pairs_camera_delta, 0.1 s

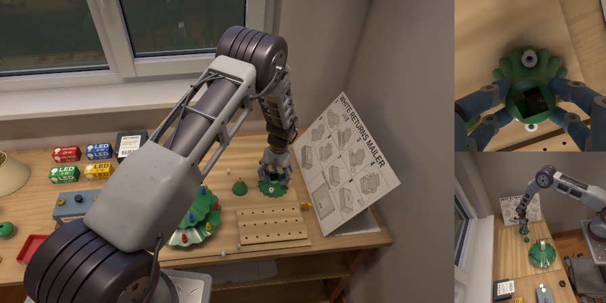R 169 93 1079, 2 69 72, 96 20 -21, 40, tips 19 -27 146, 18 28 146, -18 28 146, -18 -27 146. Base. Camera 908, -2 -69 -73

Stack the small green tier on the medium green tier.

position x=+0 y=-2 z=-2 grip=-16 thumb thumb_x=+0 thumb_y=+23 thumb_z=-9 index index_x=+0 index_y=-33 index_z=-13 middle middle_x=+0 middle_y=-33 middle_z=-13 ring ring_x=+0 ring_y=+32 ring_z=-13 | base forward=+0 left=+0 turn_left=+0.0
